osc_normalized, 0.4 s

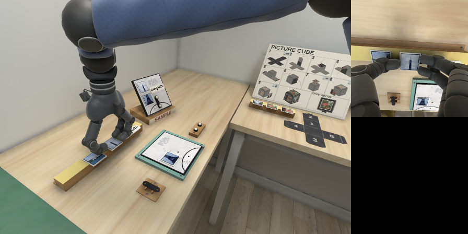R 765 -613 37, 0 0 -100, -30 -95 0, 38, tips 0 -31 158, 15 30 160, -15 30 160. Base. Camera 517 -213 415, 12 -84 -52, -98 -18 7

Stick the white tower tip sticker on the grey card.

[-0.162, -0.025, 0.124, -0.122, -0.203, 0.000, 0.69, 0.000, 0.011, -0.003, 0.000, -0.008, -0.001, 0.000, -0.009, -0.002, 0.000, 0.000, 0.000]
